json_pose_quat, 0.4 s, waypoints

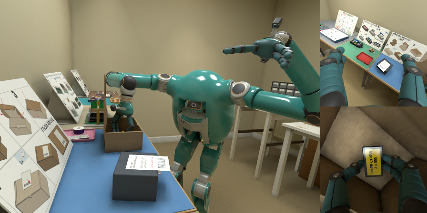R 518 -182 27, 17 0 -98, 4 -100 0, 40, tips 0 -29 145, 12 28 146, -12 28 147. L 529 316 384, 94 -19 -29, -15 -98 16, 126, tips 0 75 145, 12 -74 147, -12 -74 147. Base. Camera 1068 376 325, -82 -53 -20, -55 83 7
{"right": {"position": [0.518, -0.182, 0.027], "rotation": [0.000, -0.996, -0.022, -0.087], "gripper": 0.040, "thumb": [0.000, -0.029, 0.145], "index": [0.012, 0.028, 0.146], "middle": [-0.012, 0.028, 0.147]}, "left": {"position": [0.529, 0.316, 0.384], "rotation": [0.110, 0.803, -0.011, 0.585], "gripper": 0.126, "thumb": [0.000, 0.075, 0.145], "index": [0.012, -0.074, 0.147], "middle": [-0.012, -0.074, 0.147]}, "base": [0.000, 0.000, 0.000]}

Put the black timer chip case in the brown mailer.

{"right": {"position": [0.518, -0.181, 0.024], "rotation": [0.001, -0.996, -0.022, -0.088], "gripper": 0.046, "thumb": [0.000, -0.033, 0.146], "index": [0.012, 0.031, 0.147], "middle": [-0.012, 0.031, 0.147]}}
